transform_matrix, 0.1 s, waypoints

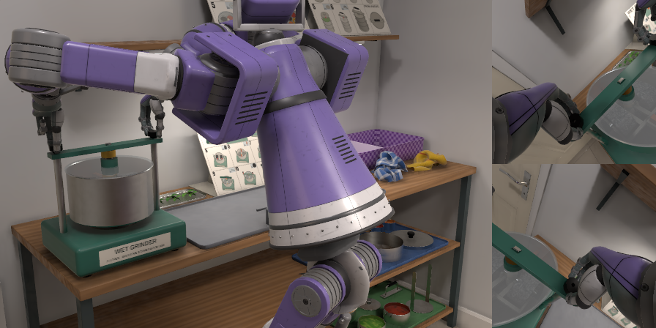R 468 -24 311, 0 0 -100, 99 -16 -1, 24, tips 12 26 124, 24 66 125, 6 64 124, -10 42 56. L 528 241 311, 0 0 -100, -90 44 0, 25, tips 14 -27 124, 24 -67 125, 6 -67 125, -10 -42 56. Base. Camera -653 978 610, 60 -76 -26, -78 -62 0
right matrix: 0.156 0.988 -0.005 0.468 0.988 -0.156 0.005 -0.024 0.004 -0.005 -1.000 0.311; gripper: 0.024; thumb: 0.012 0.026 0.124; index: 0.024 0.066 0.125; middle: 0.006 0.064 0.124; ring: -0.010 0.042 0.056
left matrix: -0.444 -0.896 -0.004 0.528 -0.896 0.444 0.001 0.241 0.001 0.004 -1.000 0.311; gripper: 0.025; thumb: 0.014 -0.027 0.124; index: 0.024 -0.067 0.125; middle: 0.006 -0.067 0.125; ring: -0.010 -0.042 0.056
base: 0.000 0.000 0.000

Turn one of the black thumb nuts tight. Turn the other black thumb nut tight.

right matrix: 0.502 0.865 0.000 0.470 0.865 -0.502 -0.002 -0.021 -0.001 0.001 -1.000 0.312; gripper: 0.009; thumb: 0.020 0.042 0.120; index: 0.023 0.060 0.123; middle: 0.006 0.062 0.123; ring: -0.011 0.043 0.056
left matrix: -0.734 -0.680 -0.002 0.528 -0.680 0.734 -0.001 0.241 0.002 0.001 -1.000 0.312; gripper: 0.010; thumb: 0.016 -0.043 0.119; index: 0.023 -0.060 0.123; middle: 0.006 -0.059 0.122
